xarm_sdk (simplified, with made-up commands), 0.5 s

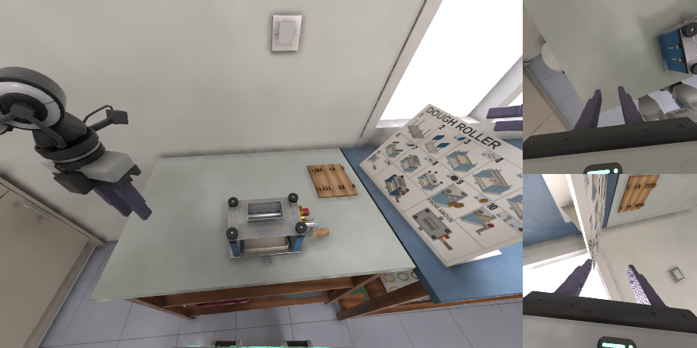R 545 -586 311, 74 45 -50, -18 85 50, 78. L 369 290 176, 0 0 -100, -19 -98 0, 37. Base. Head 0 46. Camera 151 0 526, 70 0 -72, 0 -100 0
right.set_servo_cartesian([544.9, -586.1, 310.7, 135.0, 45.3, 156.9])
right.set_gripper_position(517)
left.set_servo_cartesian([369.1, 289.6, 176.4, 179.9, 0.0, -11.2])
left.set_gripper_position(244)
base.move(0.0, 0.0, 0.0)
head.move(0.0, 45.9)

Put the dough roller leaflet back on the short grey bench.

right.set_servo_cartesian([545.9, -591.0, 308.4, 134.6, 44.9, 155.9])
left.set_servo_cartesian([369.0, 289.7, 176.4, 179.9, 0.0, -11.2])
head.move(-0.2, 45.9)
